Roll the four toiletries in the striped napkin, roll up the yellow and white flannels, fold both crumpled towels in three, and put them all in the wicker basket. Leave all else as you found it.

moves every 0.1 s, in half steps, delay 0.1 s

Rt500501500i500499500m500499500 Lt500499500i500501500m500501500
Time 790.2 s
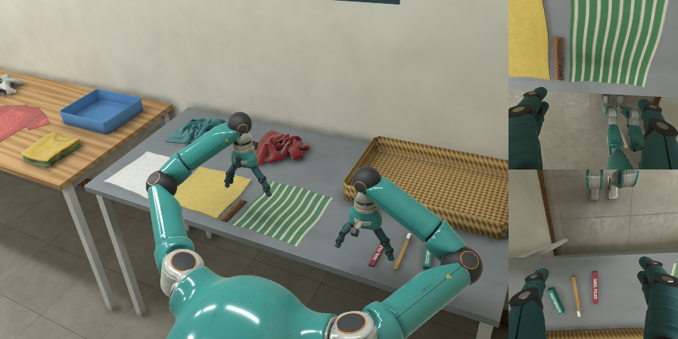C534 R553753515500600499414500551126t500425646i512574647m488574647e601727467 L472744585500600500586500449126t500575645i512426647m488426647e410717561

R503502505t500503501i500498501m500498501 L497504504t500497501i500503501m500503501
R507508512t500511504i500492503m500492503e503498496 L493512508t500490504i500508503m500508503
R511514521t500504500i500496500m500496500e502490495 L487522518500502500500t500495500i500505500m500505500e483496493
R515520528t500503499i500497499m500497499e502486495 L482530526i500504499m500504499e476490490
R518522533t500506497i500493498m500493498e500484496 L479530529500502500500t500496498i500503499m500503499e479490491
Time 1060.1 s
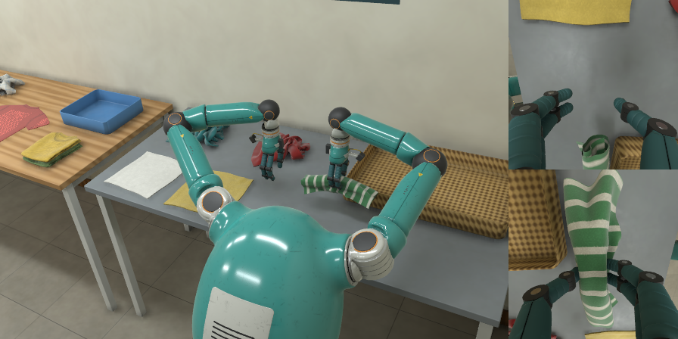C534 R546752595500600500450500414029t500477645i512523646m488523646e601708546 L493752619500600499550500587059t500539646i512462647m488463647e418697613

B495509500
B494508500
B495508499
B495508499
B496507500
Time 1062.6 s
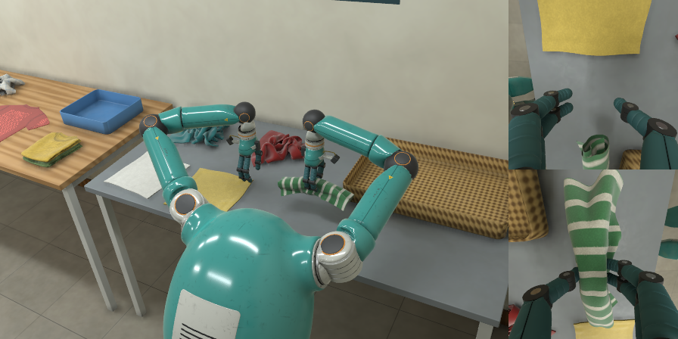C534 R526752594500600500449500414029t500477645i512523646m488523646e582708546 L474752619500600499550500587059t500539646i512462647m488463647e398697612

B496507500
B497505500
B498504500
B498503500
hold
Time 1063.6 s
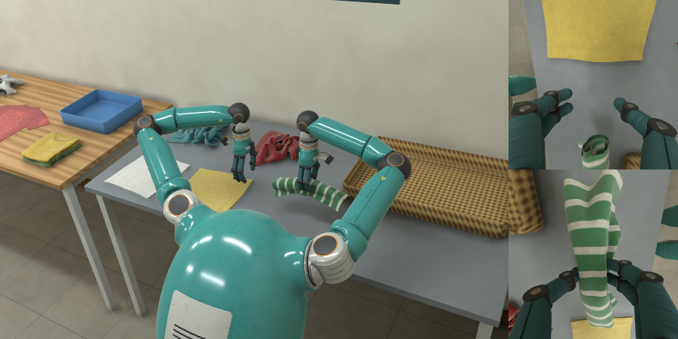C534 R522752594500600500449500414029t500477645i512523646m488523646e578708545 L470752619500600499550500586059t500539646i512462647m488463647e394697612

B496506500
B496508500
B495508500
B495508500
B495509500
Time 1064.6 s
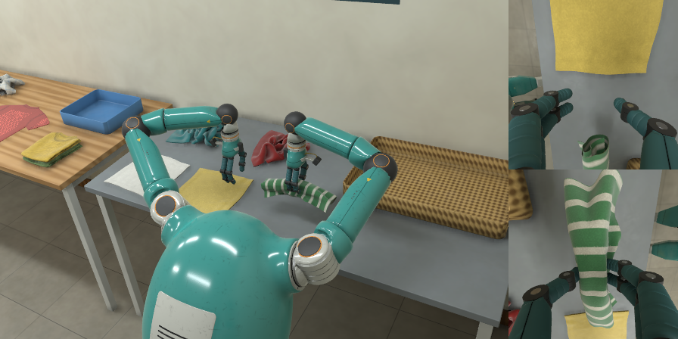C534 R512752594500600500449500414029t500477645i512523646m488523646e568708545 L459752618500600499550500586059t500539646i512462647m488463647e384697612

B496506500
B497505500
B498504500
B498502500
hold
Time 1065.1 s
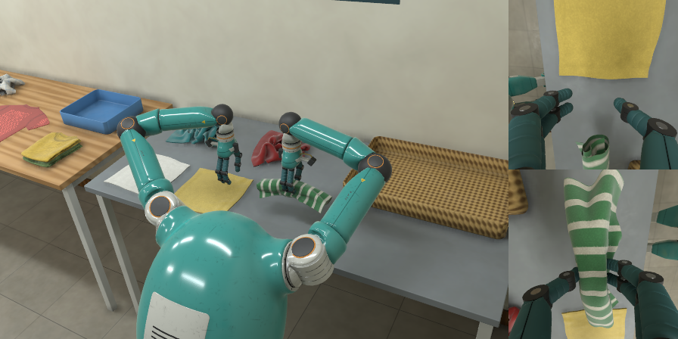C534 R509752594500600500449500414029t500477645i512523646m488523646e565708545 L456752619500600499550500586059t500539646i512462647m488463647e381697612

B500501500
B500502500
B498503500
B497504500
B496506499
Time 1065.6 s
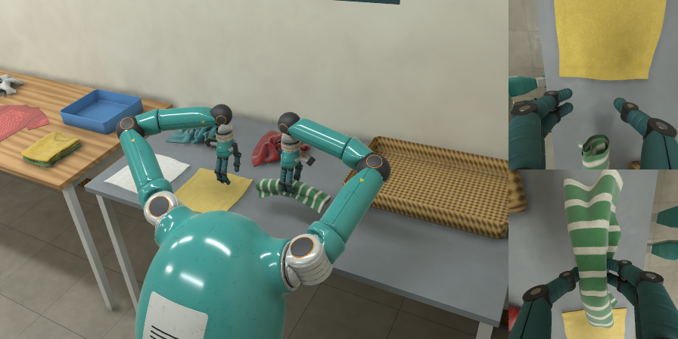C534 R508752594500600500449500414029t500477645i512523646m488523646e563708545 L455753619500600499550500586059t500539646i512462647m488463647e380697612

B496507499
B496507500
B495508500
B495509500
B495509500
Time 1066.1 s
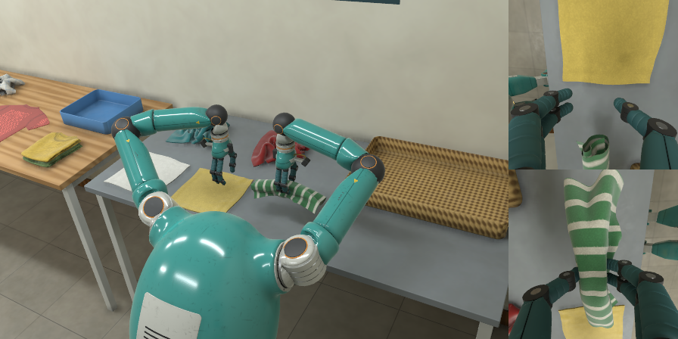C534 R503752594500600500449500414029t500477645i512523646m488523646e559708545 L451752618500600499550500586059t500539646i512462647m488463647e375697612

B495509500
B494508500
B495508500
B495507500
B496506500
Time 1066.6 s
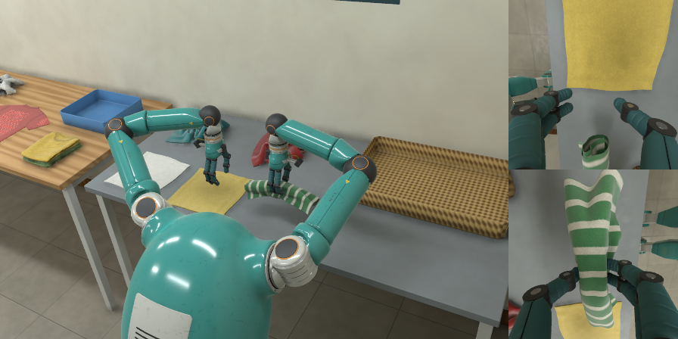C534 R498752594500600500449500414029t500477645i512523646m488523646e553708545 L445752618500600499550500586059t500539646i512462647m488463647e370697612

B497505500
B498505500
B498503500
hold
hold
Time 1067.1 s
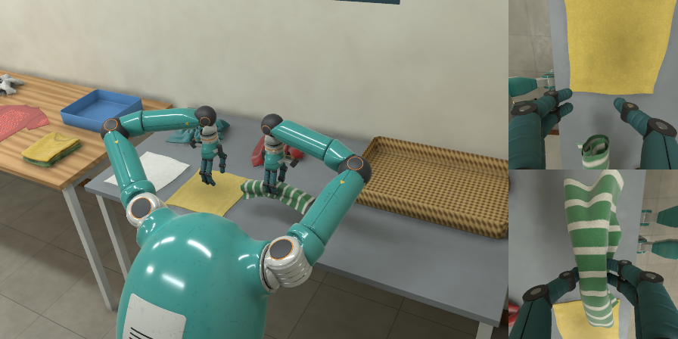C534 R495752594500600500449500414029t500477645i512523646m488523646e551708545 L442753618500600499550500586059t500539646i512462647m488463647e368697612

hold
hold
hold
hold
hold
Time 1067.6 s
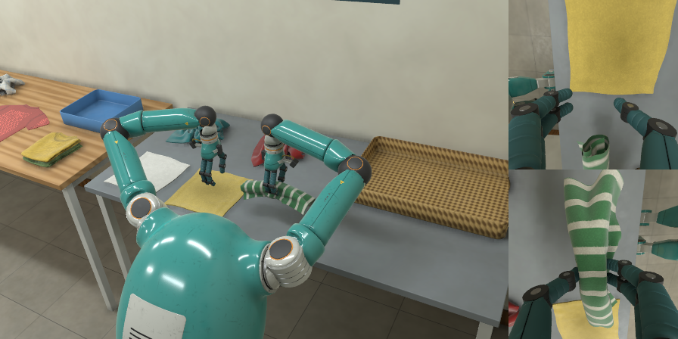C534 R495752594500600500449500414029t500477645i512523646m488523646e551708545 L443752618500600499550500586059t500539646i512462647m488463647e368697612

R499506498498500501500
R496514497
R494522497496500502500
R494526497495500503500
R494528497493500504500
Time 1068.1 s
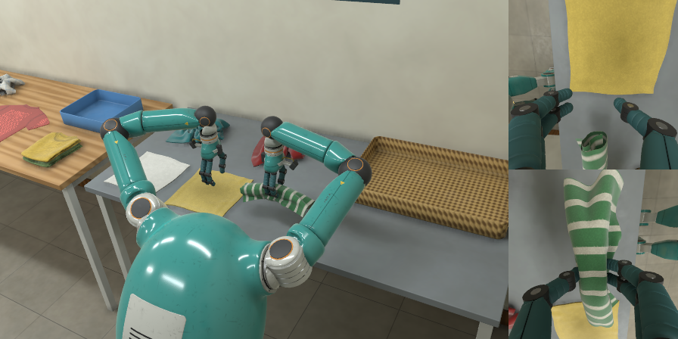C534 R494755593499600498449497414029t500477645i512523646m488523646e551710545 L443752618500600499550500586059t500539646i512462647m488463647e368697612

R491530496493500504500
R491528496495498503500
R494528497495498503500
R496528497495500503500
R497526499
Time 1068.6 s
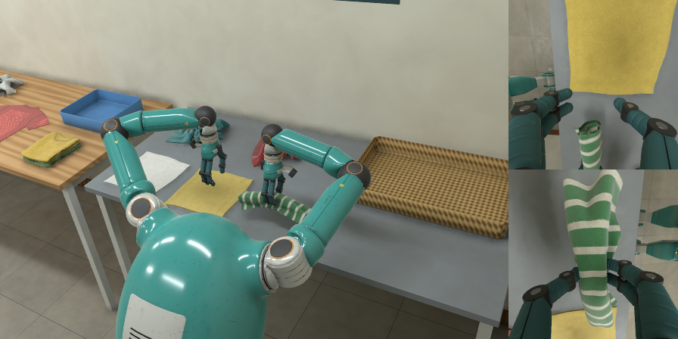C534 R492763592496600492450491414029t500477645i512523646m488523646e551716547 L443752618500600499550500586059t500539646i512462647m488463647e368697612

R498522501496500502500
R498520501
R501520502498500501500
R501520502498500501500e502504499
R501520502
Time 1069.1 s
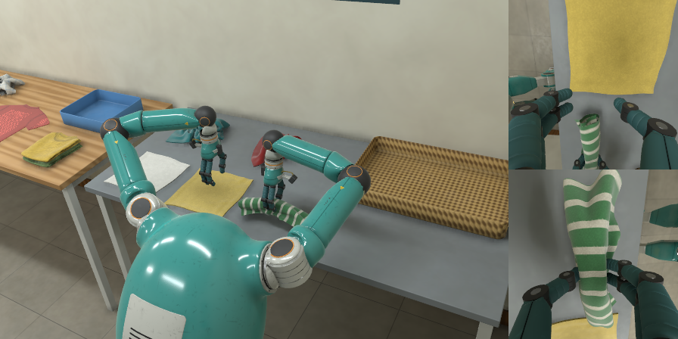C534 R492769592494599489450488414029t500477645i512523646m488523646e551719548 L443752618500600499550500586059t500539646i512462647m488463647e368697612

R502518504499500503500
R502518504
R504516507
R504516507
R505514509
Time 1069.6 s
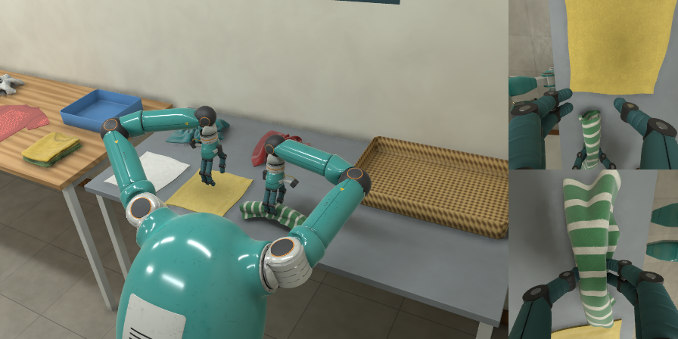C534 R493774593493599489450487414029t500477645i512523646m488523646e552721548 L443752618500600499550500586059t500539646i512462647m488463647e368697612

R505510509502500499500
R505508509
R507510510502500499500
R507510510502500499500
R506510511502500499500
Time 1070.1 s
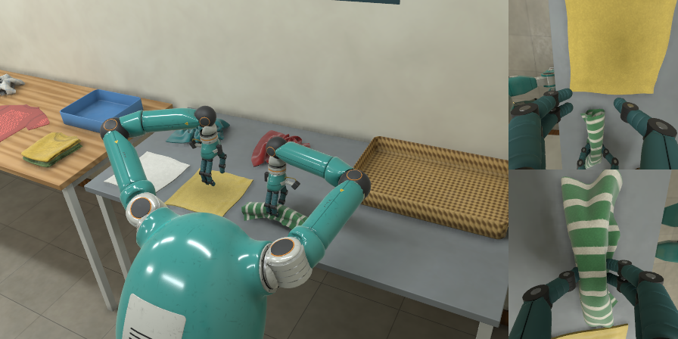C534 R494778595494599490450488414029t500477645i512523646m488523646e552723548 L443752618500600499550500586059t500539646i512462647m488463647e368696612

R505510509502500499500
R504508507
R503506505502500499500
hold
hold
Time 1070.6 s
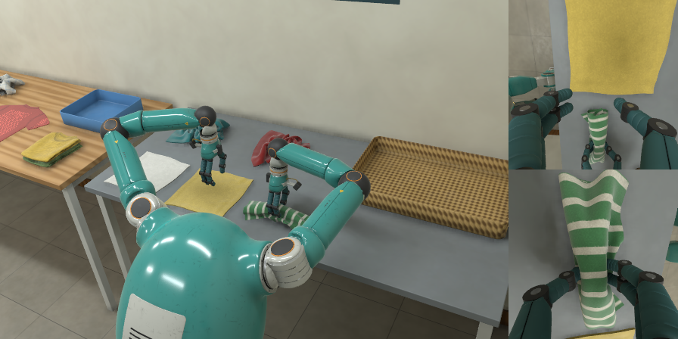C534 R495780597495599491450490414029t500477645i512523646m488523646e552724549 L443752618500600499550500586059t500539646i512462647m488463647e368696612

R500500500
hold
hold
R501502502
R501504502502500499500
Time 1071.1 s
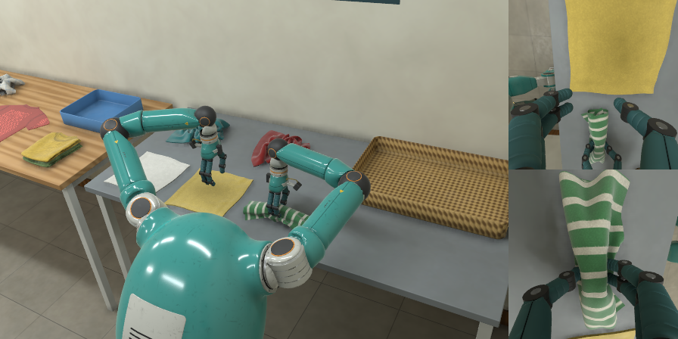C534 R495780597495599491450490414029t500477645i512523646m488523646e552724549 L443752618500600499550500586059t500539646i512462647m488463647e368696612

R502506504
R502506504502502499500
R502506504
R501504502504500498500
R501504502
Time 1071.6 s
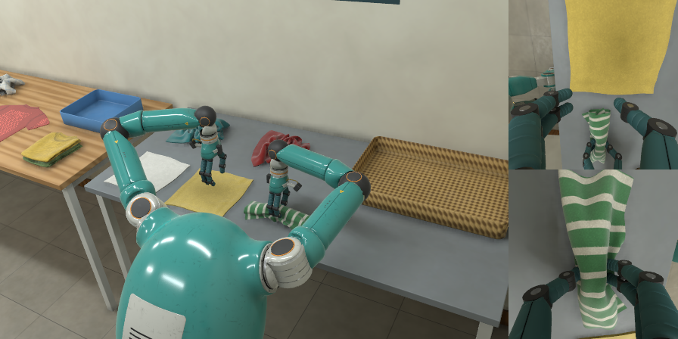C534 R496781598495600493449491414029t500477645i512523646m488523646e552725549 L443752618500600499550500586059t500539646i512462647m488463647e368697612

R502506504501500497500
R502506504501500497500
R502506504
R499500498
hold
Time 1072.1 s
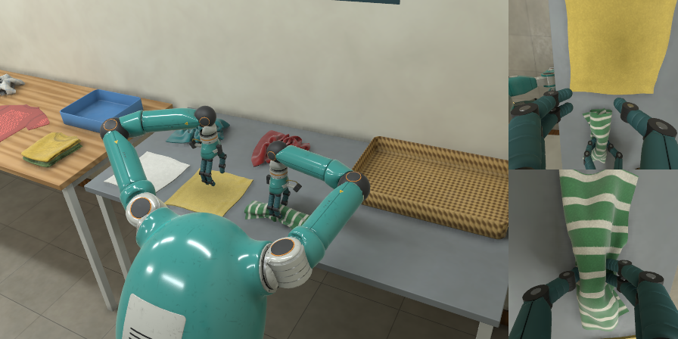C534 R496782599497600494449494414029t500477645i512523646m488523646e551725549 L443752618500600499550500586059t500539646i512462647m488463647e368696612

hold
hold
hold
hold
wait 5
R500500500502500499500
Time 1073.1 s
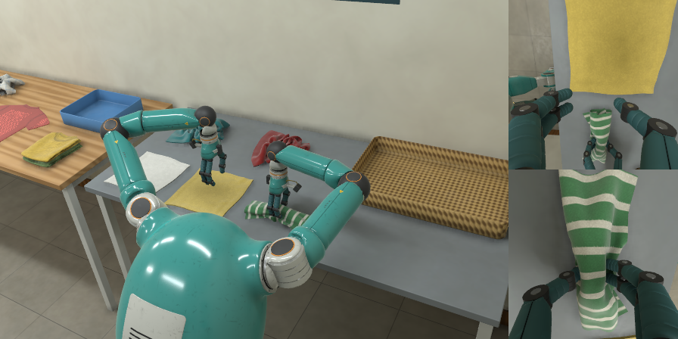C534 R496782599497600494449493414029t500477645i512523646m488523646e551725549 L443752618500600499550500586059t500539646i512462647m488463647e368696612

hold
hold
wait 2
Rt500504499m500497500
Rt500501499i500498500m500499500
Rt500496500i500502500m500503500
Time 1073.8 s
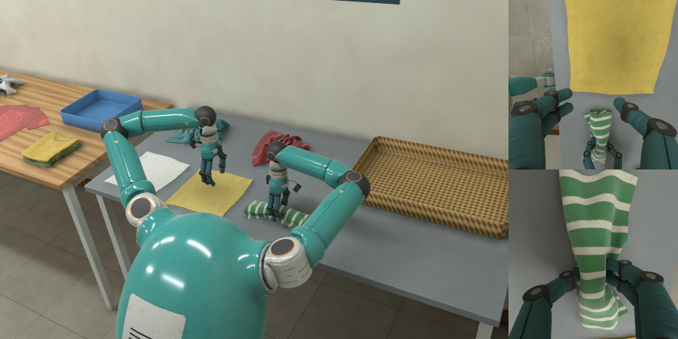C534 R496782599497600495449494414029t500477645i512523646m488523646e552725549 L443752618500600499550500586059t500539646i512462647m488463647e368696612

Rt500498500i500500501m500501500
R500500500503500501500t500493500i500506500m500507500
Rt500498500i500502500m500502500
Rt500493500i500507500m500507500
Rt500499500i500502500m500501500
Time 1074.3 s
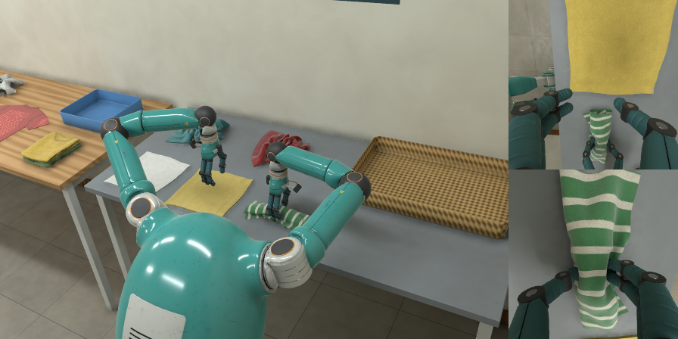C534 R496782599497600496450495414039t500471645i512527646m488527646e552725548 L443752618500600499550500586059t500539646i512462647m488463647e368696612

Rt500494500i500507500m500506500
R502498499i500505500
R501492497
R501480497502500499500
R499472498
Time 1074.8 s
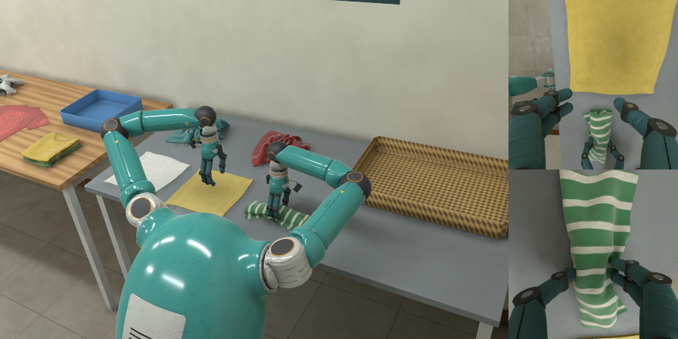C534 R496780598497600496449496414050t500466645i512533646m488533646e552724548 L443752618500600499550500586059t500539646i512462647m488463647e368697612

R499470498504500498500
R501470497
R500468496
R500472496502500499500
R499480498
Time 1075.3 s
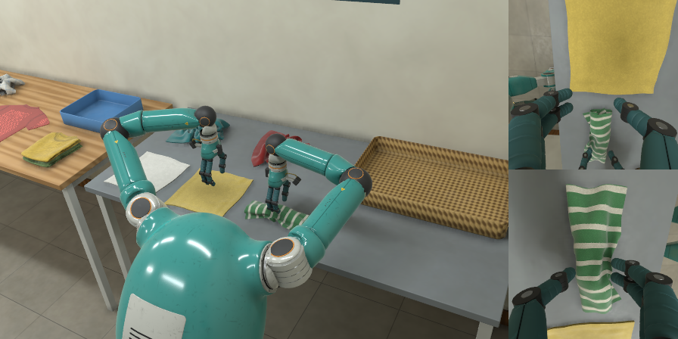C534 R496772597498600499449498414051t500466645i512534646m488533646e552719547 L443752618500600499550500586059t500539646i512462647m488463647e368696612

R500488500
hold
hold
R502500499 L502500499i500501500
R504500495 L507504496
R508500489t500501500i500499500m500499500 L515510490t500499500m500501500
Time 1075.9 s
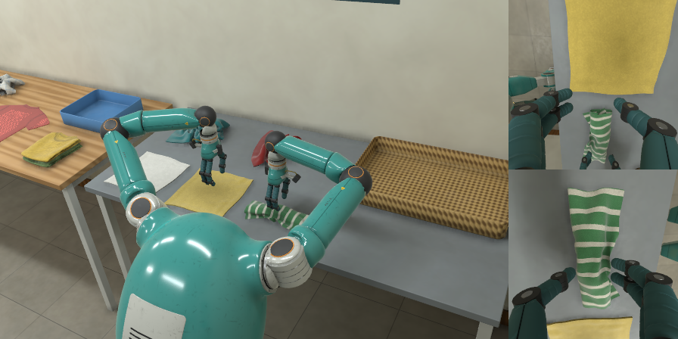C534 R496770597499600499449498414051t500466645i512534646m488533646e553719547 L443753618500600499550500586059t500539646i512462647m488463647e368696612

R513500482t500500501m500499500 L525518484t500495499i500503499m500503499
R516500475t500501500m500499500 L534522479t500497500i500503500m500503500
R520500473499500498500t500504500i500497500m500497500 L538522477t500494499i500505499m500505499
R520502473t500501500i500499500m500499500e518490479 L536522478t500499500i500502500m500502500
R518502474t500504500i500497500m500497500e518492479 L536524478498500501500t500496500i500503500m500503500
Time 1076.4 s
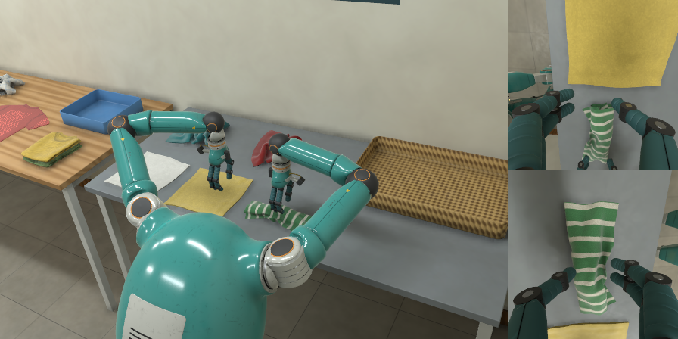C534 R500770592499600499449499414047t500468646i512532647m488532646e558718542 L451758613500600499550500586051t500534645i512466646m488466646e377695615

R518500474500498500500t500501500i500499500m500499500 L536524478t500500501i500500501m500500501
R518500474t500500499 L536522478t500497500i500502500m500502500
R518500474t500499500i500499500 L536522478t500499500i500502500m500502500
R518500474 L536522478t500496499i500503499m500503499
R520500473 L536524478t500499500i500502500m500502500
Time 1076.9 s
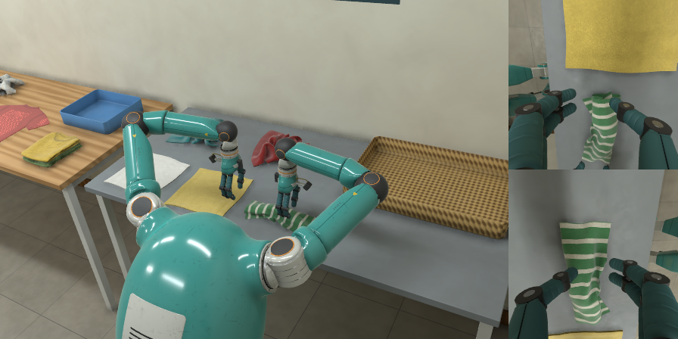C534 R506770584499600499450499413045t500468645i512530647m488530646e563718535 L461764606499600499550501586046t500531645i512469646m488469646e388695618

R518500474t500504500i500497500m500497500 L538524477500500500500t500496500i500503500m500503500e547496502
R518500474t500501500i500499500m500500501 L536522478t500500501i500502501m500501501
R516500480t500504499i500497499m500497499 L529516482t500496500i500502500m500502500
R510500485t500499500i500501500m500499500 L521512489t500501500i500501500m500501500
Rt500499500i500501500m500499500 L511508494
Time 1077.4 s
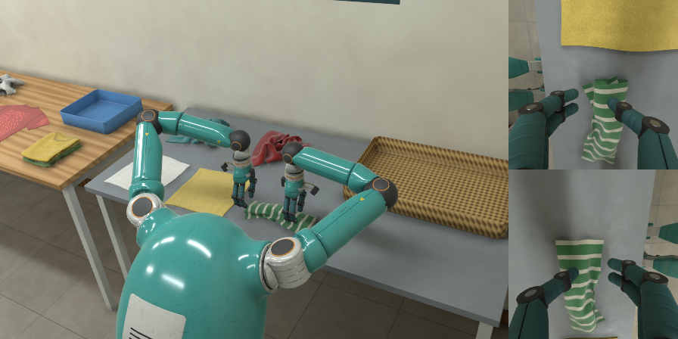C534 R510770579499600499450499413040t500471645i512528646m488529646e567718529 L469769602499600499550501586040t500528646i512471646m488471647e399695618

R502500499m500501500
hold
hold
R500500500499508498500
R499502498499516498500
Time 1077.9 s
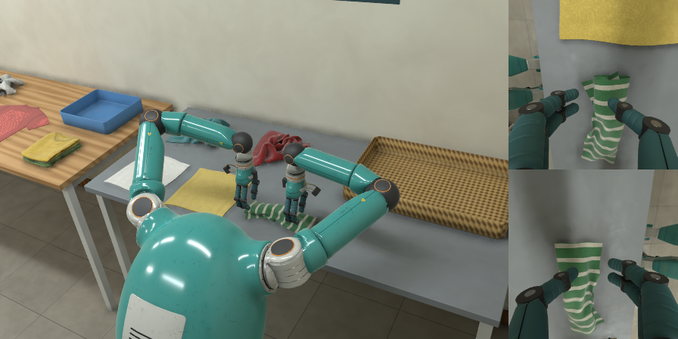C534 R510770578499600499450499414042t500470645i512529646m488529646e567718529 L470770601499600499550501586041t500530645i512471646m488471646e399695618

R497502499500526500500
R499504498500532500500e502490495
R499504498500534500500
R499504498500536500500
R499504498500536500500
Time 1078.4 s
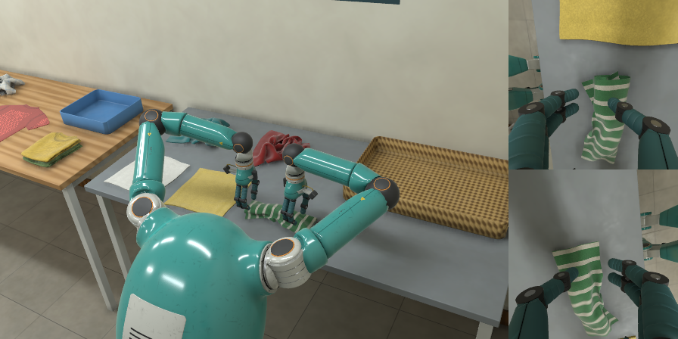C534 R510771578500600499428499430042t500470645i512529646m488529646e567717529 L470770601499600499550501586041t500530645i512471646m488471646e399695618

R499504498501536502500
R497504499501536502500
R497504499500534500500
R497504499500534500500
R499504498500536500500
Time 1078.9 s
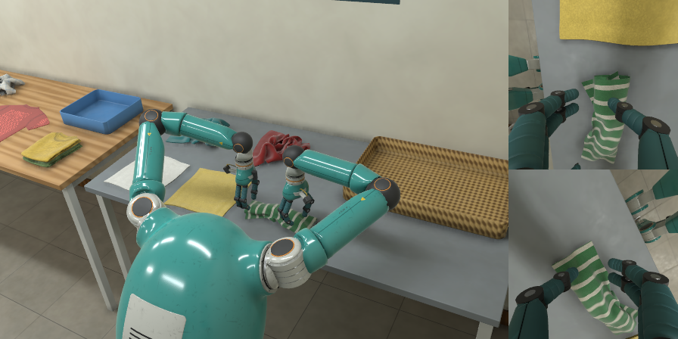C534 R509772577499600499410499457042t500470645i512529646m488529646e567717529 L470770601499600499550501586041t500530645i512471646m488471646e399695618

R501504497500536500500
R499504498500534500500
R497504499500534500500e499490498
R497506499498536501500
R499504498498536501500
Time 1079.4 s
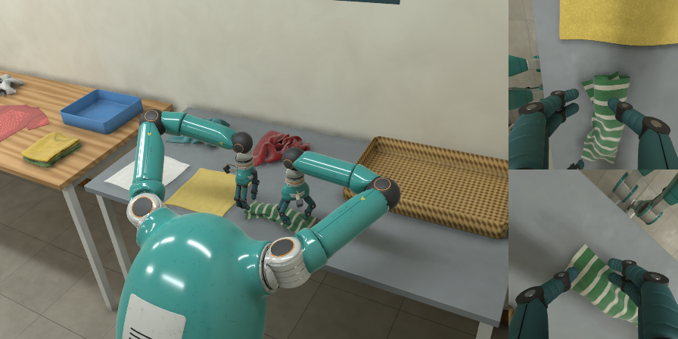C534 R509773577499600500401499489042t500470645i512529646m488529646e567715528 L470770601499600499550501586041t500530645i512471646m488471646e399695618

R499506498500534500500
R499504498500534500500
R499504498500536500500
R499504498500536500500
R500504500500536500500
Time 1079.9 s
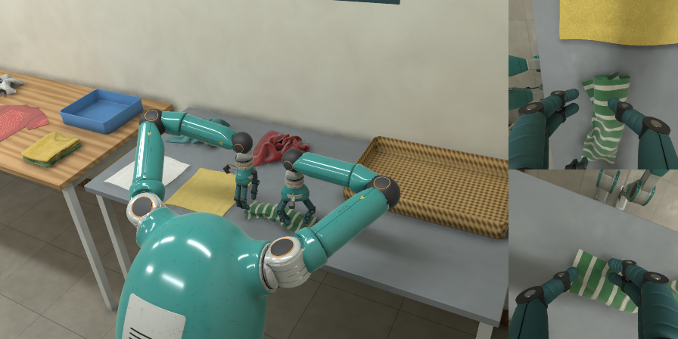C534 R509774576499600500403499523042t500470645i512529646m488529646e567715528 L470770601499600499550501586041t500530645i512471646m488471646e399695618

R498504501500536500500
R497504499500534500500
R499506498500532500500
R499508498500528500500e499494498
R499512498500518500500
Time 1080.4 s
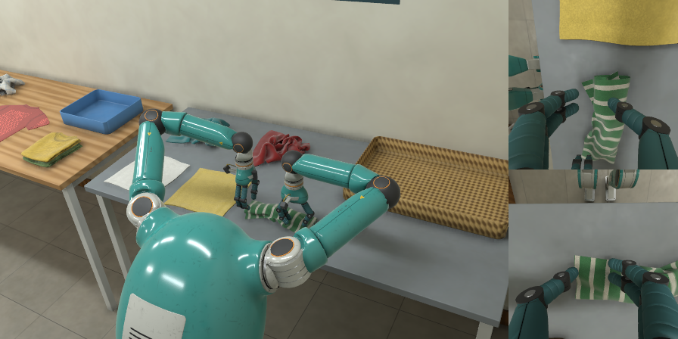C534 R508776576499600500415499552042t500470645i512529646m488529646e567715528 L470770601499600499550501586041t500530645i512471646m488471646e399695618

R500514500
R500518500
R500520500
R500518500
R500516500
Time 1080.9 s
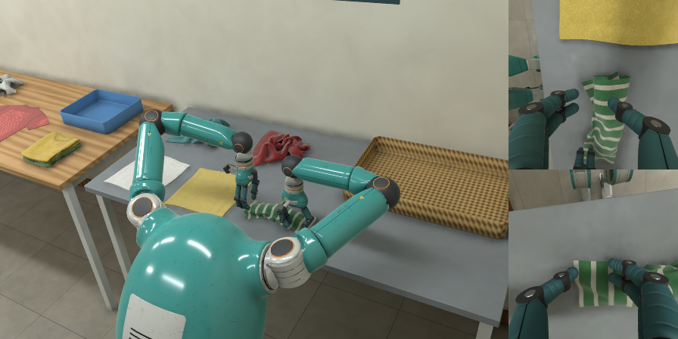C534 R508780576499600500418499557042t500470645i512529646m488529646e567717528 L470770601499600499550501586041t500530645i512471646m488471646e399695618

R500514500
R500510500
R500506500
hold
hold
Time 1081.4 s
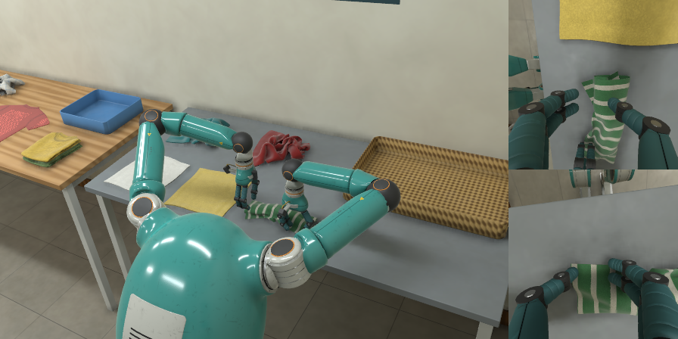C534 R508783576499600500417499556042t500470645i512529646m488529646e568718529 L470770601499600499550501586041t500530645i512471646m488471646e399695618

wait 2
R500502500
R500504500
R500506500
R500506500
R500508500
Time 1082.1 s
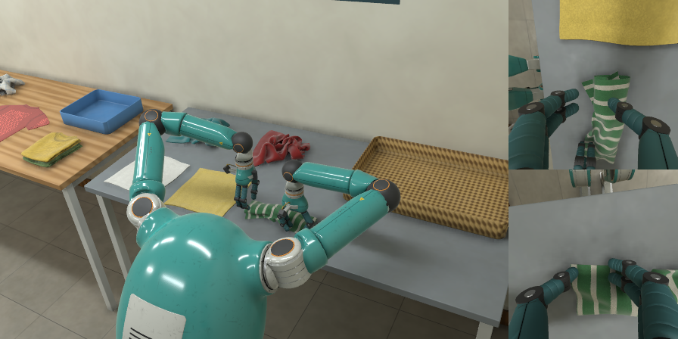C534 R508784576499600501417499556042t500470645i512529646m488529646e568719529 L470770601499600499550501586041t500530645i512471646m488471646e399695618

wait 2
Rt500501500i500499500
Rt500508498i500494499m500494499
Rt500516496i500488497m500488497
R500504500t500519494i500486496m500485496
Rt500518494i500485496m500485496
